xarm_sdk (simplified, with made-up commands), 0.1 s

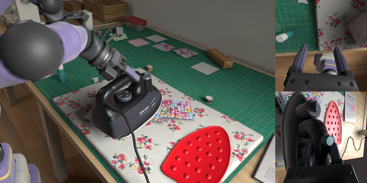R 457 -117 217, 72 -14 -68, 44 -66 61, 30. L 330 170 195, 25 3 -97, 14 -99 0, 54. Camera 260 -617 530, 34 77 -55, 93 -37 5
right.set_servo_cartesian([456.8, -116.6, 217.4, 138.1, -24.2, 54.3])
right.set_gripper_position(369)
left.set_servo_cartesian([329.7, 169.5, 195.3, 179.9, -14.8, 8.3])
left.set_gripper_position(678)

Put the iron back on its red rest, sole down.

right.set_servo_cartesian([486.5, -157.8, 221.3, 137.7, -24.7, 54.4])
right.set_gripper_position(0)
left.set_servo_cartesian([329.6, 169.6, 195.3, 179.9, -14.9, 8.3])
